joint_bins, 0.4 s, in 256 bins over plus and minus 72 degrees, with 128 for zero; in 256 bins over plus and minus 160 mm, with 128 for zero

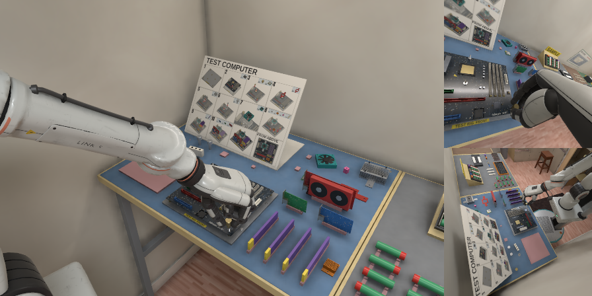R joints -7 -10 139 -51 28 58, 513 10 65, 0 0 -100, 93 -37 0, 7, tips 21 52 176, 34 80 178, 9 80 177, -14 61 79, -31 59 72. Torso joints 406. Base. Camera 165 -453 667, 49 67 -56, 79 -61 -4

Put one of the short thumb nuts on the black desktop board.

128 130 128 124 127 133 0 128 128 128 128 128 128 128 128 128 128 128 128 128 128 128 128 128 128 128
